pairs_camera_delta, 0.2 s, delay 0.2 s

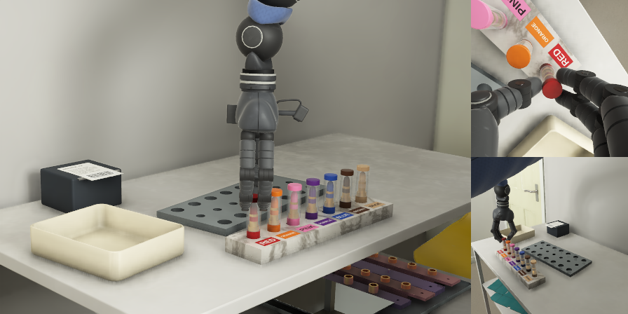R 31 65 1318, -3 99 14, 2 14 -99, 16, tips 0 -21 177, 15 18 178, -15 18 178. Camera 472, 2 -97 -24

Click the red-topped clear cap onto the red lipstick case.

position x=+1 y=+9 z=+1 rotation rx=-0.1 ry=+0.0 rz=+0.0 grip=+13 thumb thumb_x=+0 thumb_y=-6 thumb_z=+0 index index_x=+0 index_y=+7 index_z=+0 middle middle_x=+0 middle_y=+7 middle_z=+0
